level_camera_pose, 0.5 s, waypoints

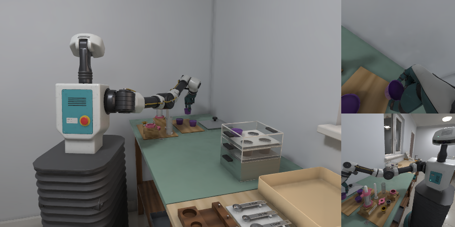R 122 424 1776, 0 100 0, -21 0 98, 30, tips 15 16 124, 15 78 126, 6 44 67, -10 41 60, -21 40 54. Base. Camera 521, 0 25 97, 100 1 0
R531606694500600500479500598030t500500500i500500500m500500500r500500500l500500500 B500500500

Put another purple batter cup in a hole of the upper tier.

R550594684499600500517500599015t501509499i501491499m500500496r500501497l500500498
